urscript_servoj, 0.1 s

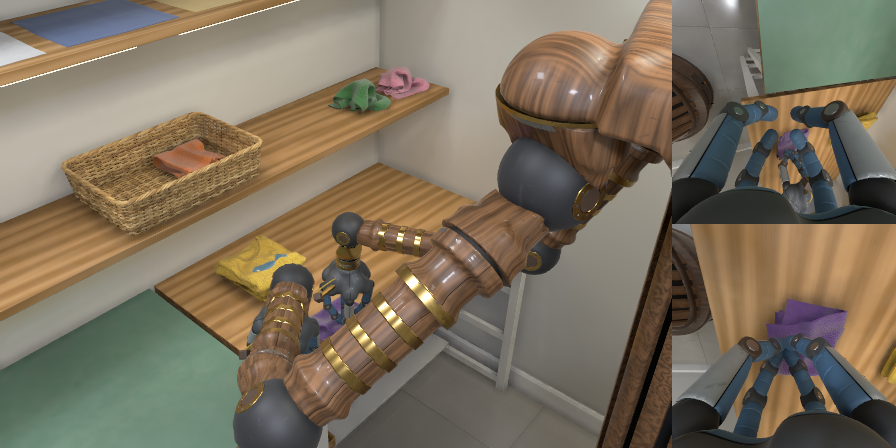R joints -29 22 9 68 -5 -86 62, 668 8 70, 6 0 -100, 76 -65 5, 1, tips 0 -10 179, 13 0 181, 0 10 180, -13 0 181. L joints 75 60 -118 112 39 -60 -82, 601 280 187, 34 -13 -93, 68 72 15, 34, tips 0 27 179, 26 0 179, 0 -27 179, -26 0 179. Torso joints 580. Base. Camera -210 918 1196, 59 -59 -55, -72 -69 -3
servoj([-0.5108, 0.3852, 0.1496, 1.1825, -0.0813, -1.5008, 1.0839]) # right
rq_move(254) # right
set_thumb([0.000, -0.010, 0.179]) # right
set_index([0.013, 0.000, 0.181]) # right
set_middle([0.000, 0.010, 0.180]) # right
set_ring([-0.013, 0.000, 0.181]) # right
servoj([1.3056, 1.0481, -2.0671, 1.9586, 0.6832, -1.0529, -1.4267]) # left
rq_move(211) # left
set_thumb([0.000, 0.027, 0.179]) # left
set_index([0.026, 0.000, 0.179]) # left
set_middle([0.000, -0.027, 0.179]) # left
set_ring([-0.026, 0.000, 0.179]) # left
set_torso([0.580])
set_base([0.000, 0.000, 0.0000])

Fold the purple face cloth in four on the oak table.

servoj([-0.5070, 0.4182, 0.1576, 1.1427, -0.0808, -1.5198, 1.1074]) # right
rq_move(204) # right
set_thumb([0.000, -0.031, 0.179]) # right
set_index([0.032, -0.001, 0.179]) # right
set_middle([0.000, 0.032, 0.179]) # right
set_ring([-0.033, 0.002, 0.179]) # right
servoj([1.3595, 1.0176, -2.1053, 1.9726, 0.6237, -0.9808, -1.4286]) # left
rq_move(210) # left
set_index([0.027, 0.000, 0.179]) # left
set_ring([-0.027, 0.000, 0.179]) # left
set_base([0.000, 0.000, 0.0001])
